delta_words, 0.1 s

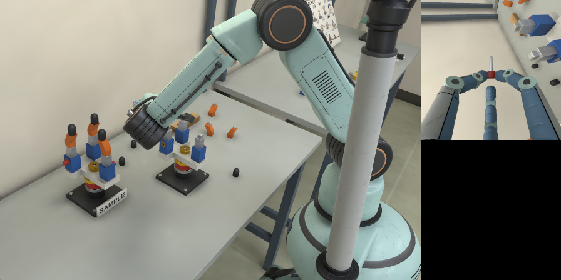R -87 547 940, 0 31 95, -54 80 -27, 17, tips 0 -13 148, 13 8 147, -19 11 146. Base. Camera 1609, 6 57 82, 99 -11 0

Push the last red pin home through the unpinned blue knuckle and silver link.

R left 13 down 22 near 43 tipaway 5 ccw 8 tipright 9 close 15t500507497i494491495m500500500 B500500500
